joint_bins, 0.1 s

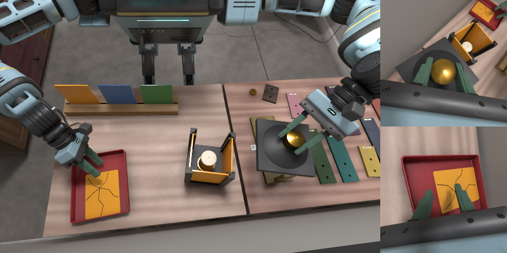R joints 124 61 -98 107 -93 42 -57, 595 -230 813, 44 46 -77, 83 10 54, 44. L joints -23 120 69 88 129 -63 -35, 610 298 1012, 35 -56 -75, -84 -54 1, 42. Torso joints 290. Base. Camera 765 15 1474, -41 8 -91, 7 100 5

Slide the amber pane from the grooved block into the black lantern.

135 130 133 129 142 144 127 94 128 128 128 128 128 128 128 75 128 128 128 128
